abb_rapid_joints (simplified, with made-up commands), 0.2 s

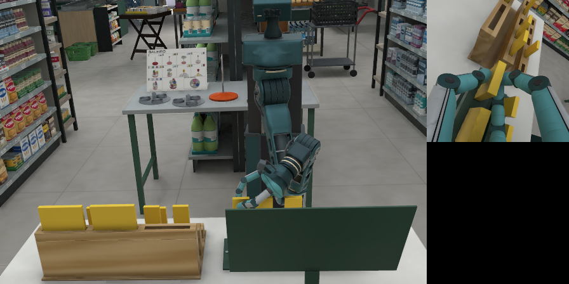R joints -19 25 128 -49 -99 136, 487 -70 1059, 12 -82 -56, -99 -14 0, 7, tips 0 -19 152, 8 4 149, -7 4 149. Torso joints 631. Base. Camera 1604 69 1696, -91 -17 -37, -16 99 -5
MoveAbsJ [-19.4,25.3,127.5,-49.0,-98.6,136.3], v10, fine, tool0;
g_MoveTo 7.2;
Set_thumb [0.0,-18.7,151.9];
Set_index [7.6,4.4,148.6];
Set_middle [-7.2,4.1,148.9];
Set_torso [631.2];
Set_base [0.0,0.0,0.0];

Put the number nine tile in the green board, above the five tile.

MoveAbsJ [-19.4,25.4,127.6,-49.0,-98.7,136.1], v10, fine, tool0;
g_MoveTo 0.0;
Set_thumb [0.0,-19.7,151.9];
Set_index [8.6,4.4,148.7];
Set_middle [-8.2,4.1,148.9];
